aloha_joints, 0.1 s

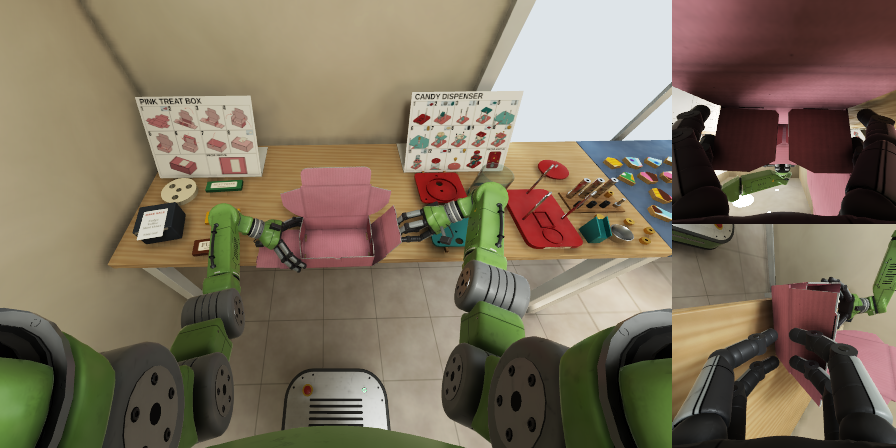R joints 24 12 55 18 99 -136 -59, 538 -199 942, -2 80 -61, -2 61 80, 12, tips 18 -14 146, 18 14 147, -18 14 146, -18 -14 147. L joints 15 8 35 41 95 -121 -152, 534 108 877, 1 -82 -57, 100 1 0, 126, tips 19 86 139, 18 -86 139, -18 -87 138, -18 86 139. Torso joints 770. Base. Head 0 55. Camera 106 0 1606, 57 0 -82, 0 -100 0
[0.253, 0.139, 0.612, 0.710, 1.653, -2.105, -2.654, 1.00, 0.019, 0.086, 0.139, 0.018, -0.086, 0.139, -0.018, -0.087, 0.138, -0.018, 0.086, 0.139, 0.412, 0.202, 0.962, 0.321, 1.736, -2.366, -1.037, 0.09, 0.018, -0.014, 0.146, 0.018, 0.014, 0.147, -0.018, 0.014, 0.146, -0.018, -0.014, 0.147, 0.770, 0.000, 0.000, 0.000, 0.001, 0.959]

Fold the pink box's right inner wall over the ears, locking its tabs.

[0.253, 0.143, 0.610, 0.708, 1.651, -2.103, -2.655, 1.00, 0.019, 0.086, 0.139, 0.018, -0.086, 0.139, -0.018, -0.084, 0.140, -0.018, 0.085, 0.140, 0.364, 0.143, 1.040, 0.305, 1.819, -2.356, -0.982, 0.09, 0.018, -0.014, 0.146, 0.018, 0.014, 0.146, -0.018, 0.014, 0.147, -0.018, -0.014, 0.147, 0.770, 0.000, 0.000, 0.000, 0.001, 0.959]
